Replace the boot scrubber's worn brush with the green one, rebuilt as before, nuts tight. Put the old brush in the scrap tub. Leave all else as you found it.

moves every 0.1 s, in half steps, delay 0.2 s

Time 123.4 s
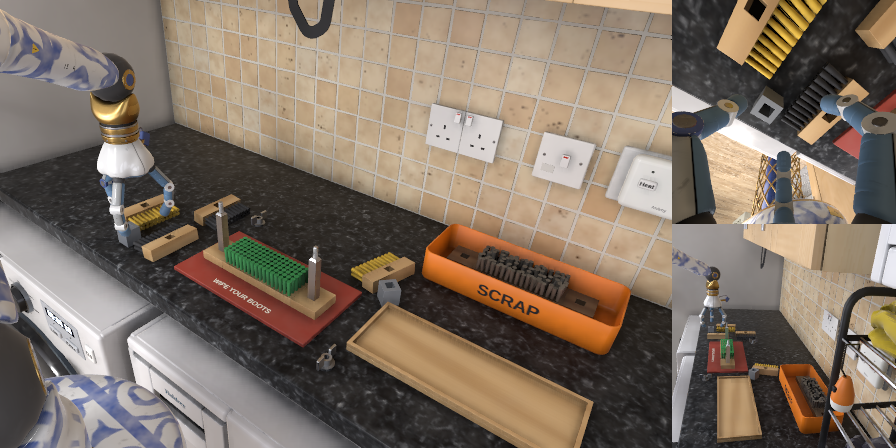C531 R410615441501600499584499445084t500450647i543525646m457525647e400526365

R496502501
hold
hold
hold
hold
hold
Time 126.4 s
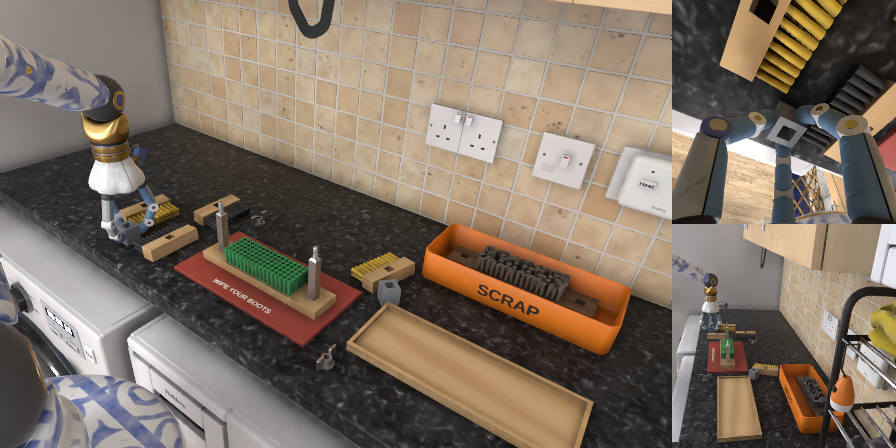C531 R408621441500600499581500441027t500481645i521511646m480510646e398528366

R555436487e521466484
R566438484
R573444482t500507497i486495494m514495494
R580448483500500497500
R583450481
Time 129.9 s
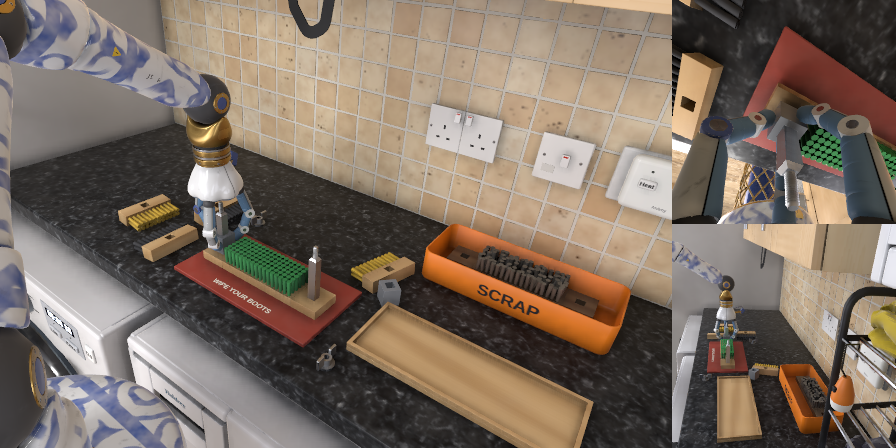C531 R455618431503600499581497441027t500481645i521511646m481511646e417519368

R499500499t500502500i496499499m504499499
Rt500499500i501500500m499500500
Rt500499500i501501500m499501500
R500496500t500498500i501501500m498501500
R500480500t500498500i501501500m498501500
R500460500t500493500i504503500m495503500
R500444500t500487500i509506500m491506500
R501434501t500482500i513509500m487508500
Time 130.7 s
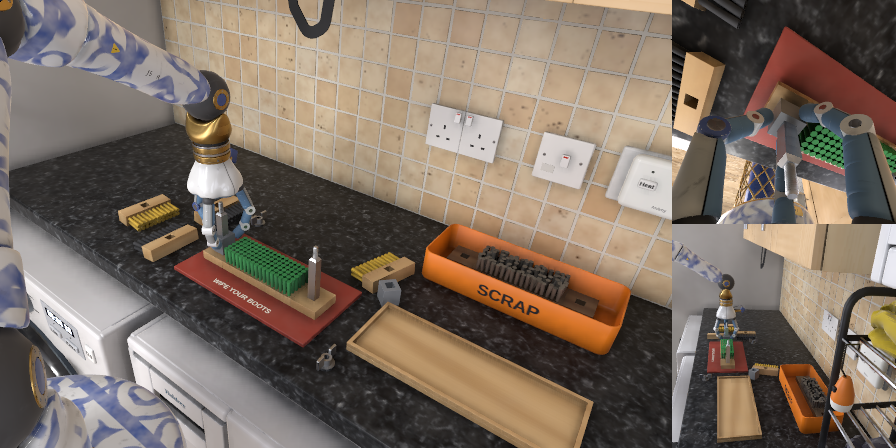C531 R455614431503600499581497442036t500477646i525513646m477513646e417518366

R500430508t500481500i515510500m485509500e500486486
R497434523501502501500t500482500i516510500m484509500e503496497
R492446548503502506500t500482500i516510500m484509500e514512517
R494460572504502507500t500482500i516509500m484509500
R491476592504500507500t500482500i516509500m484509500
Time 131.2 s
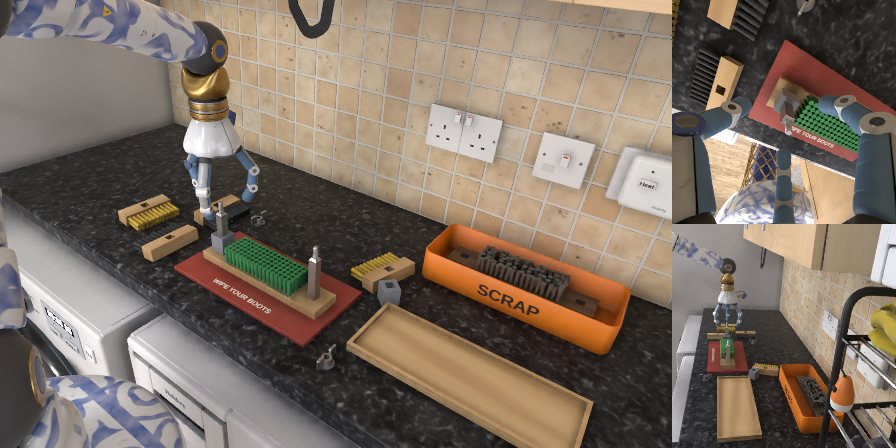C531 R454597436501600501581499441088t500448646i547527647m456525647e418515364

R487492602506500508500t500486501m487507500
R489510598506502511500t500492500i505503499
R490528588507502510500
R494550564507500507500
R496566535504500504500
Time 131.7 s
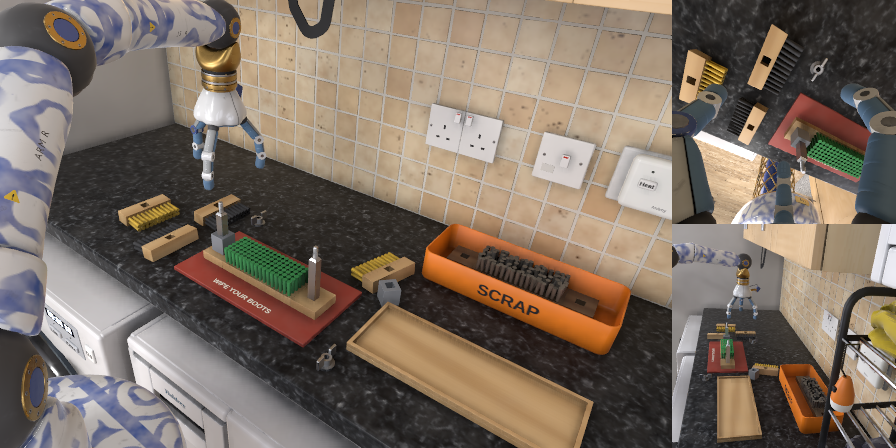C531 R451596460494600504580507440126t500429647i562535646m439535647e430533380

R499578516
R500580506
R500566500
R500546500
R500524500
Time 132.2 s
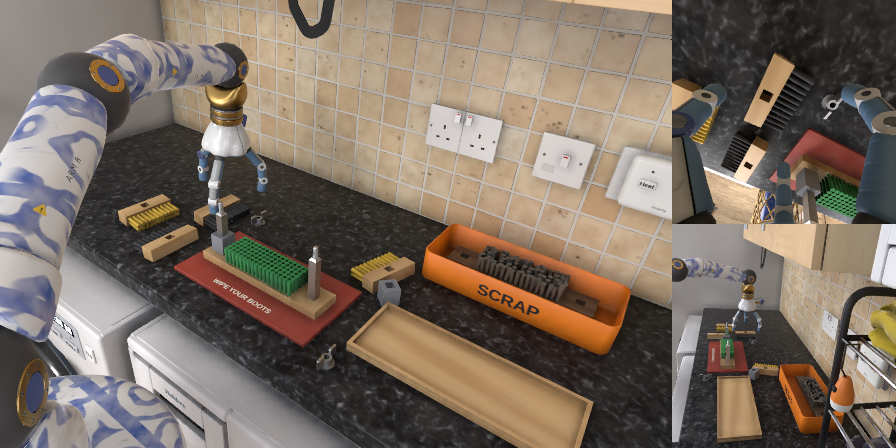C531 R450616465492600505579510440126t500429647i562536646m438535647e431543384

hold
hold
hold
R500516500500498500500t500505500i496498500m501500499
R501532499500496500500t500511500i492495500m506497499
R501530499500496500500t500513500i488493501m510495500
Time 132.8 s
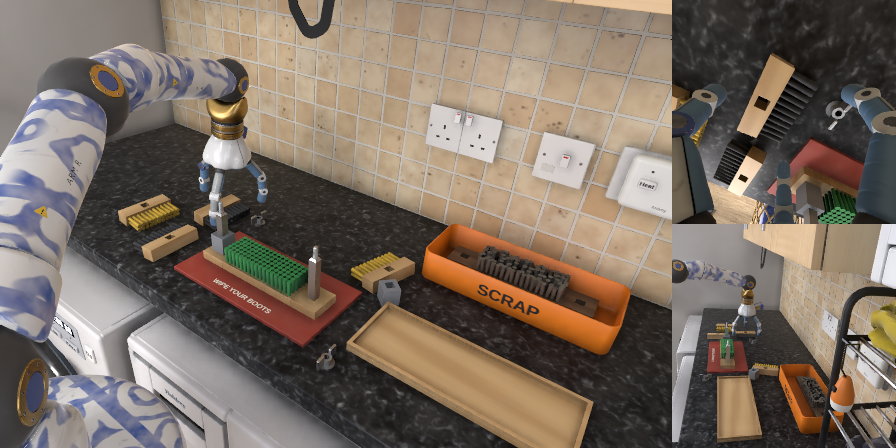C531 R450619465492599506580510440126t500429647i562535646m438535647e431544385

R500520500i488493500m511494500
R500514500i489494500m511494500
R500510500t500503500i490494500m510494500
Rt500505500i489494500m511494500
Rt500507500i489494500m511494500
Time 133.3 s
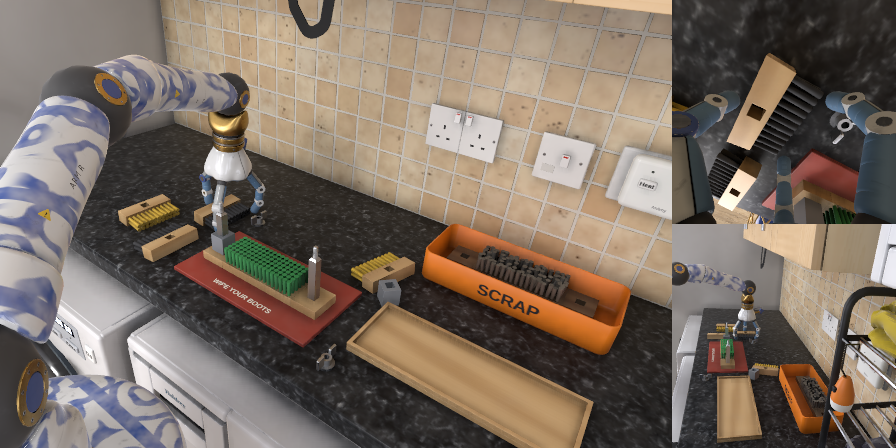C531 R450625465492599505581510442094t500443647i546526646m452528646e431546386

Rt500509500i490494500m510494500
Rt500497500i501500500m510494500
Rt500496500m510493500
Rm510493500
Rt500504500i496498500m500499500
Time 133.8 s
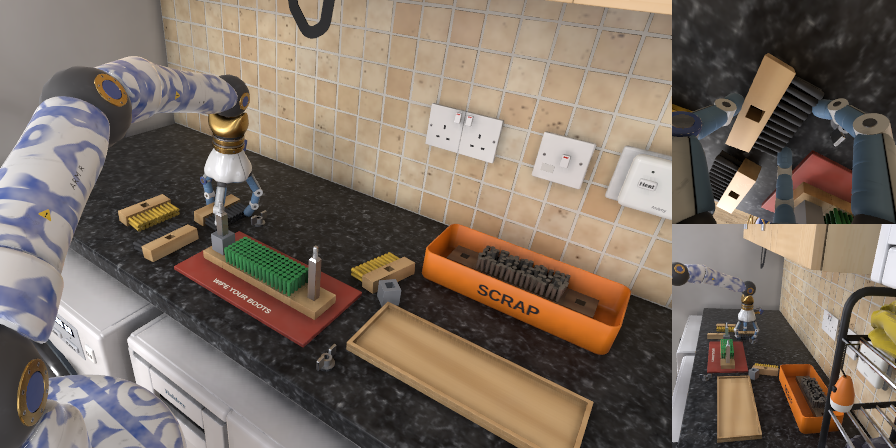C531 R450625465492599505581510442075t500445647i536521647m467521647e431546386

Rt500511499i490494498m501498498
Rt500516499i485491497m506495497
Rt500515499i488490497m510492496
R500496500i493490498m508491497
R500480500t500512499i497491498m506490497
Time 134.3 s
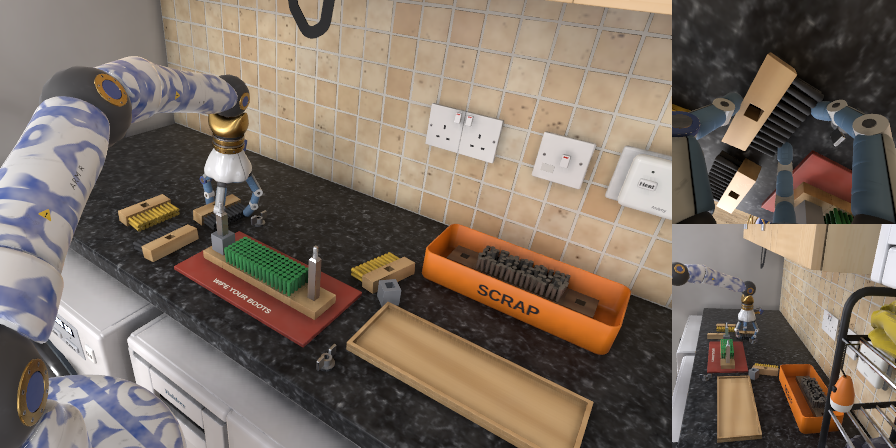C531 R450625465492599505581510442066t500446646i530521646m473519646e431546386

R501460499i498491498m505490497
R501440496i498491498m504489497e497480494
R501426493
R505422477499498499500i498491499m502489498
R514426457
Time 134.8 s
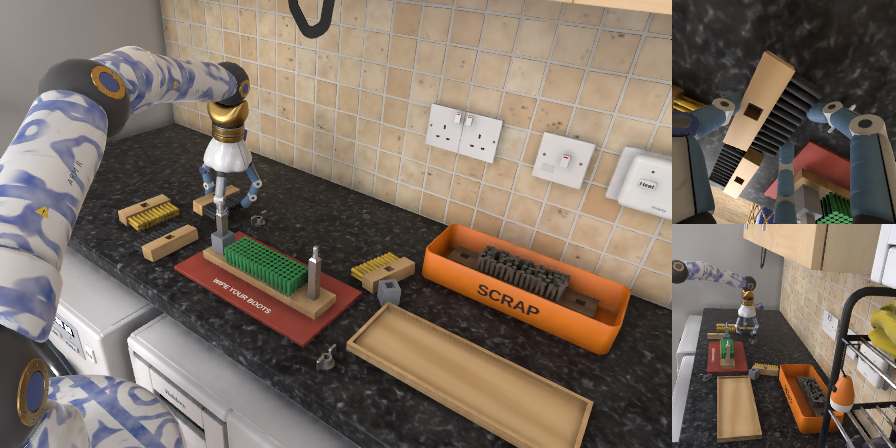C531 R451616465492600505581510442064t500445646i529519645m474518645e431541384

R518432439497498497500
R520438428496496496500i499491498m501489498
R524444418496496496500
R527448412496496496500i500491498
R527454409494496494500
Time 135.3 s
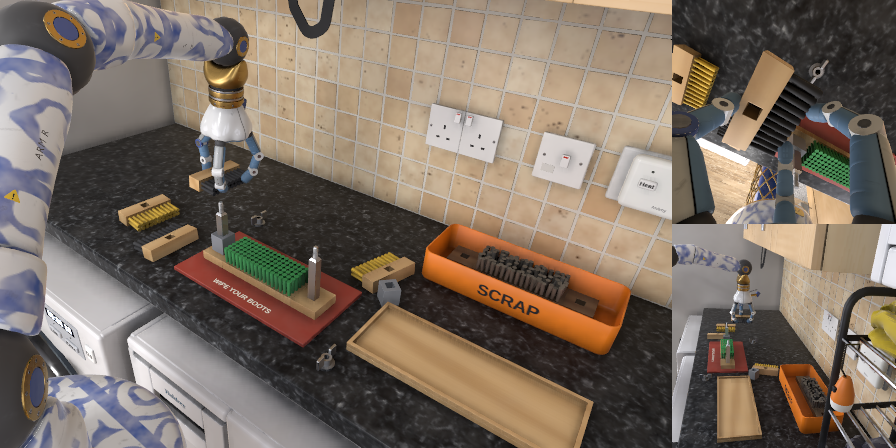C531 R455596449494600504583507444064t500444646i529518645m474517645e426522372

R526462411494496494500i501491499
R523482422494498494500e487458451
R519502438496498496500e488474466
R512522462
R504528482
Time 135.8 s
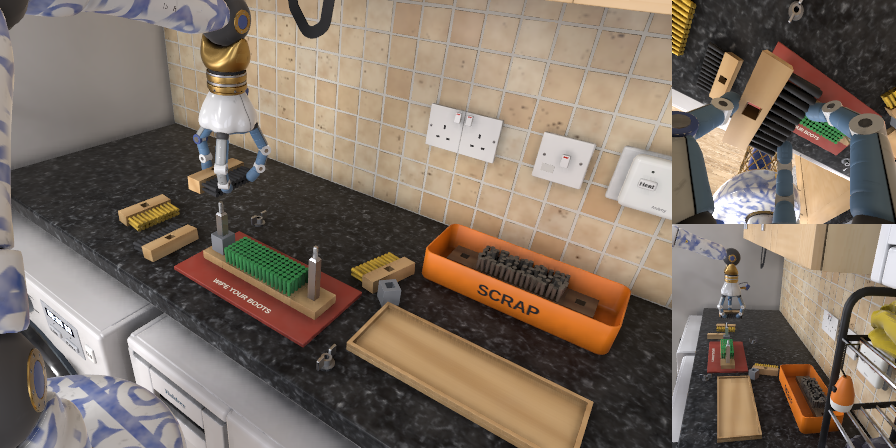C531 R462588429498600501584502446065t500444646i529517645m474516645e423508358

R501520493
hold
R500500500499500499500
hold
R500500500
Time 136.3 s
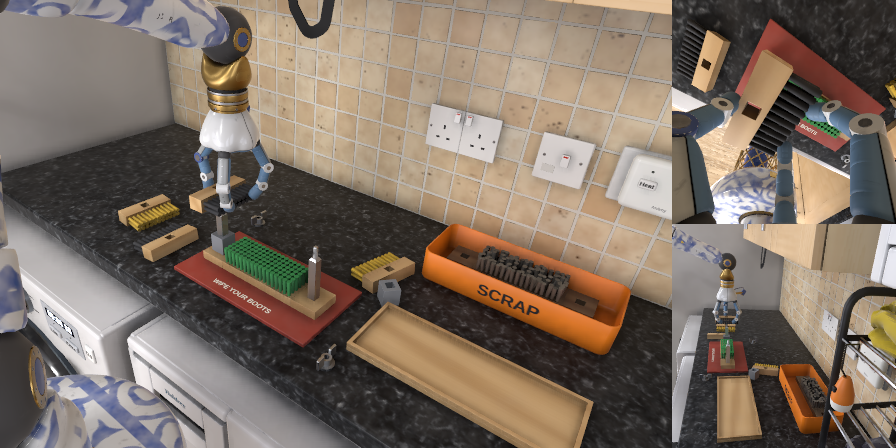C531 R463593425499600500584501446065t500444646i529517645m474516645e422508358

R503504497501504501500
R501512496503508500500
R501522496503508500500
R500532497
R500542500500500500500
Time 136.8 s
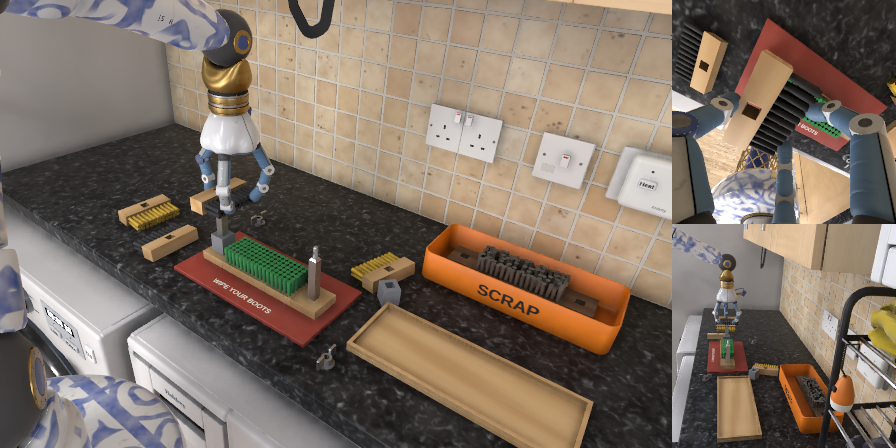C531 R463595425499600501582501443065t500444646i529517645m474516645e422508358

R500548500
R500546500
R500540497
R500530497
R501522499
